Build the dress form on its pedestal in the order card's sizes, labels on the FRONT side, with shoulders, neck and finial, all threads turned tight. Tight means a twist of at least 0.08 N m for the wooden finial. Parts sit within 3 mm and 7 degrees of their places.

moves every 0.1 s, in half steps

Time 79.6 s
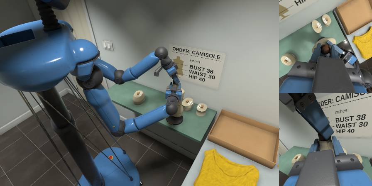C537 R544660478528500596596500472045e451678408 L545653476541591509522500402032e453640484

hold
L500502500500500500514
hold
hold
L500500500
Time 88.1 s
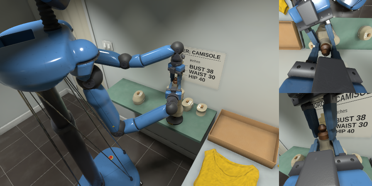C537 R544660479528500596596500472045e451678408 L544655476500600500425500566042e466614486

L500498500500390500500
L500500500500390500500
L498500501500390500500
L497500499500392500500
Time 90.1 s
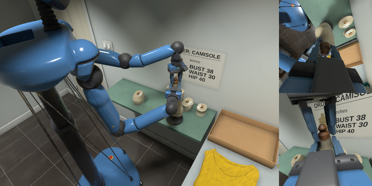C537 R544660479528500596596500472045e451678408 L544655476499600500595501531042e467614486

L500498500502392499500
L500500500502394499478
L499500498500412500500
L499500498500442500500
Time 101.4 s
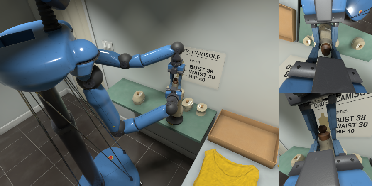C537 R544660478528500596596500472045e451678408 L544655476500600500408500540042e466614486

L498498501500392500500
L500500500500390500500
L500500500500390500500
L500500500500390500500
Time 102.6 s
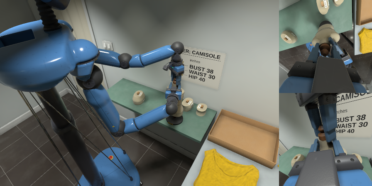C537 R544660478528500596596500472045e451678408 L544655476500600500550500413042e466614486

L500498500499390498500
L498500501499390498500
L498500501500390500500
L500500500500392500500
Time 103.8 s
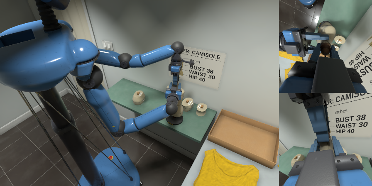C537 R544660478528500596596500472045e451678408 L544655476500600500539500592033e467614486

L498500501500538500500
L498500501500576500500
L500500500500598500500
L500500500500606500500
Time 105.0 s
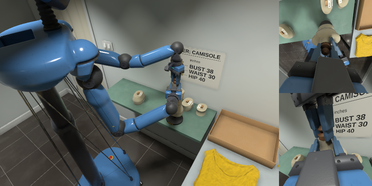C537 R544660479528500596596501472045e451678408 L543655476500600500544500410032e466614486

L503500501499610498500
L503500501499608498500
L504500498500608500500
L504500498500610500500
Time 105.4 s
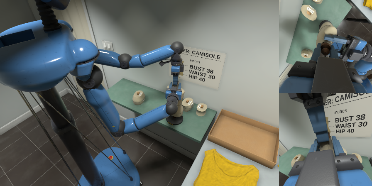C537 R544660478528500596596501472045e451678408 L543655476499600500464500407032e466614486

L504500498499610498500
L504500498499610498500
L503500496500610500500
L503500496500610500500
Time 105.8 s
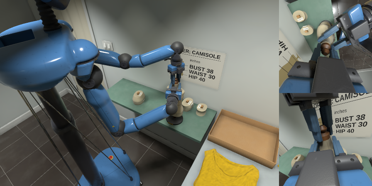C537 R544660478528500596596501472045e451678408 L543655476500600500406500465032e466614486

L503500496499610498500
L501500497499610498500
L501500497500610500500
L500500496500610500500
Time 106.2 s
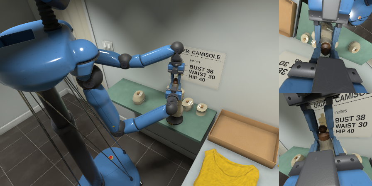C537 R544660478528500596596500472045e451678408 L544655476500600500411500546032e466614486

L500500496500608500500
L498500496500608500500
L499500498500606500511
L499500498500586500500
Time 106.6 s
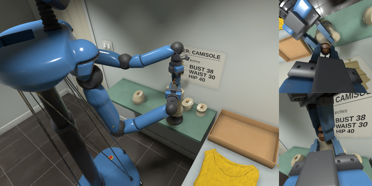C537 R544660478528500596596500472045e451678408 L544656476500600500471500596032e466615486

L499500498500562500500
L499500498500534500500
hold
hold
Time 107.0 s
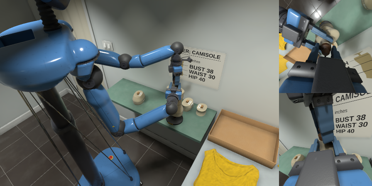C537 R544660478528500596596500472045e451678408 L544656476500600500492500600043e466615486

hold
hold
L498498501500478500500
L498498501500452500500
L500500500500424500500
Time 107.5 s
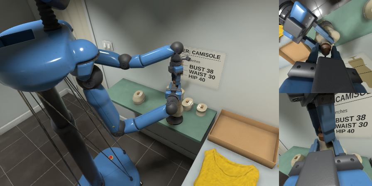C537 R544660478528500596596500472045e451678408 L544655476500600500467500594043e466615486

L500500500500402500500
L500500500500394500500
L500500500500394500500
L500500500500394500500
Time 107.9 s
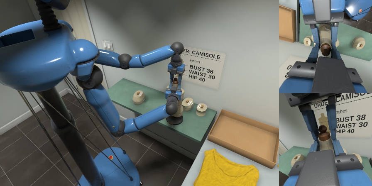C537 R544660478528500596596500472045e451678408 L544656476500600500409500542043e466614486

L500498500500392500500
L500498500500392500500
L498498501500394500500
L498500501500394500500
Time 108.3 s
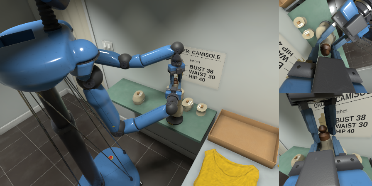C537 R544660478528500596596500472045e451678408 L544655476500600500407500463043e466614486

L500500500500392500500
L500500500500392500500
L500498500499394498500
L498500501500394500500
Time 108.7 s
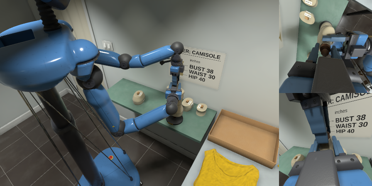C537 R544660478528500596596500472045e451678408 L544655476500600500464500407043e466614486

L498500501500392500500
L501500502500392500500
L500500500500394500500
L500498500499394498500
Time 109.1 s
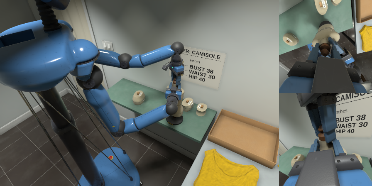C537 R544660478528500596596500472045e451678408 L544656476500600500544500410043e466614486

L500498500499392498500
L500500500500392500500
L500500500498394501500
L500498500500394500500
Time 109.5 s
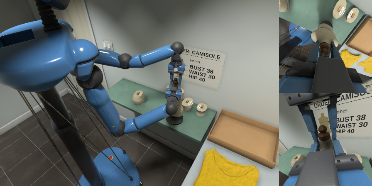C537 R544660478528500596596500472045e451678408 L544656476500600500595500470043e466614486

L498498501500396500478
L498500501500416500500
L500500500500440500500
L500500500500468500500
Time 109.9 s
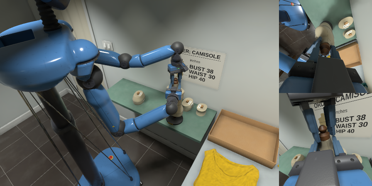C537 R544660478528500596596500472045e451678408 L544655476499600500597500526034e466614486

L500500500500490500500
hold
hold
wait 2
L500500500499522498500
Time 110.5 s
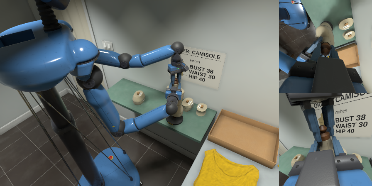C537 R544660478528500596596500472045e451678408 L543655476499600500597501526032e466614486

L500500500499546498500
L502500499500572500500
L502500499500592500500
L503500501499600498500
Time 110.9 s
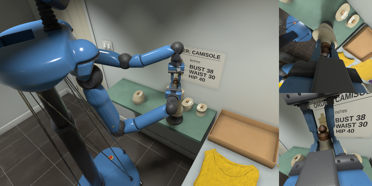C537 R544660478528500596596500472045e451678408 L543655476499600500595501468032e466614486

L503500501499602498500
L503500501500602500500
L502500499500602500500
L502500499499602498500
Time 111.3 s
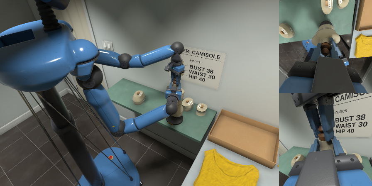C537 R544660478528500596596500472045e451678408 L543656476500600500546500411032e466614486

L502500499499602498500
L502500499500602500500
L502500499500602500500
L502500499500602500500
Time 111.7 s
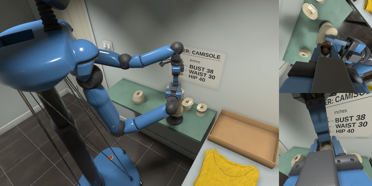C537 R544660478528500596596500472045e451678408 L543656476500600500471500404032e466615486

L502500499500602500500
L502500499500602500500
L502500499500604500500
R500500500500500500500 L500500500500492500500
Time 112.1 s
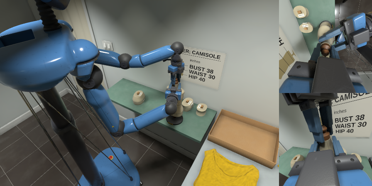C537 R544660478530500596596500470045e450678408 L544656476500600500419500442033e466614486

hold
hold
hold
hold
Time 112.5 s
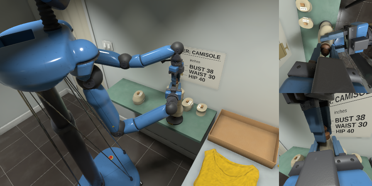C537 R544660478529500596596500471045e451678408 L544656476500600500433500426033e466614486

L500500500500510500500
L500500500500526500500
L500500500500542500500
L500500500500552500500
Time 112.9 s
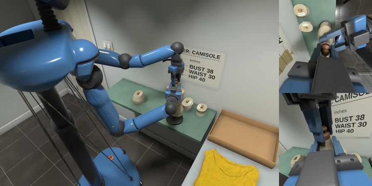C537 R544660478529500596596500471045e450678408 L544656476500600500418500443033e466614486

L501500502500558500500
L500500500500558500500
L500500500500548500500
L500500500500534500500
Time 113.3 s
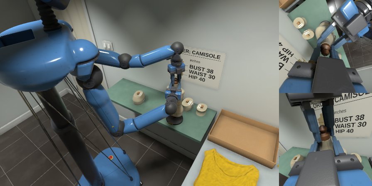C537 R544660478530500596596500470045e450678408 L544656476500600500403500477033e466614486

L501500502500518500500
hold
hold
L500500500502502499530
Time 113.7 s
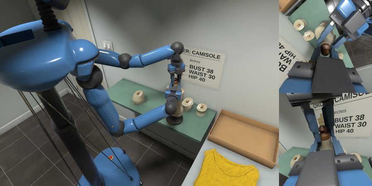C537 R544660478530500595595500470045e450678408 L544656476500600500402500481032e466614486

hold
hold
hold
hold
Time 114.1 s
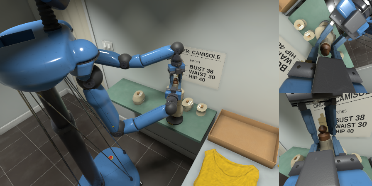C537 R544660478529500596596500471045e450678408 L544656476500600501402500482052e466614486

hold
hold
hold
R500500500500500500517 L500496500
L501482502
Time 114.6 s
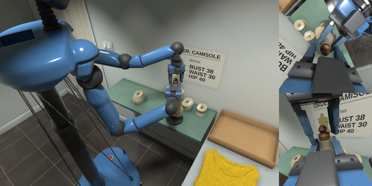C537 R544660478529500596596500471045e451678408 L544655476500600501402500482062e466614486

L502466504498500496500
L507452514498500488500
L515448528498500479500
L523456544499500471500
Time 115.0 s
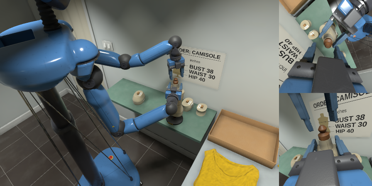C537 R544660478529500596596500471062e451678408 L546646479509600500402509482062e466616488

R497498499 L524472560499500467500
R494498485 L512482566499500467500
R490500467 L492486563500500469500
R482498448 L464488544500500470500
